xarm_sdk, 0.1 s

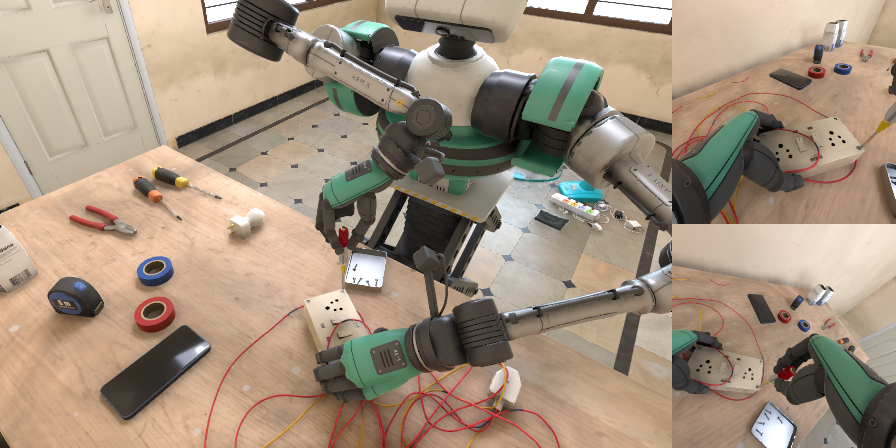R 421 26 149, 8 3 -100, 64 -77 3, 3, tips 15 37 123, 24 55 126, 4 55 125, -10 41 57, -19 37 58. L 508 103 28, -27 -50 -83, -87 49 -1, 70, tips 16 -4 125, 21 -89 126, 4 -89 125, -12 -90 121, -28 -85 109. Camera 804 295 562, -62 -47 -63, -61 79 1
right.set_servo_cartesian([421.0, 26.0, 148.8, 178.2, -4.6, 39.8])
right.set_gripper_position(30)
right.move_thumb(14.5, 36.6, 123.3)
right.move_index(24.4, 54.9, 125.7)
right.move_middle(4.1, 55.0, 124.7)
right.move_ring(-10.1, 40.7, 57.2)
right.move_little(-19.2, 36.7, 58.1)
left.set_servo_cartesian([508.2, 103.1, 28.4, -179.0, -34.4, -120.0])
left.set_gripper_position(619)
left.move_thumb(15.8, -4.2, 125.0)
left.move_index(21.4, -88.7, 125.6)
left.move_middle(4.0, -89.4, 125.2)
left.move_ring(-12.2, -90.3, 121.4)
left.move_little(-28.0, -84.9, 108.7)

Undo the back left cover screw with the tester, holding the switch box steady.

right.set_servo_cartesian([421.3, 26.2, 151.5, 178.2, -4.6, 44.1])
right.set_gripper_position(0)
right.move_thumb(17.9, 61.5, 112.4)
right.move_index(20.5, 40.0, 119.4)
right.move_middle(5.5, 43.4, 118.1)
right.move_ring(-10.4, 40.8, 56.7)
right.move_little(-18.0, 36.9, 58.5)
left.set_servo_cartesian([508.1, 102.9, 27.5, -179.9, -34.5, -119.7])
left.set_gripper_position(486)
left.move_thumb(17.1, -40.2, 120.1)
left.move_index(20.9, -68.8, 124.6)
left.move_middle(3.9, -76.6, 124.1)
left.move_ring(-12.3, -85.8, 121.6)
left.move_little(-27.1, -85.1, 109.4)
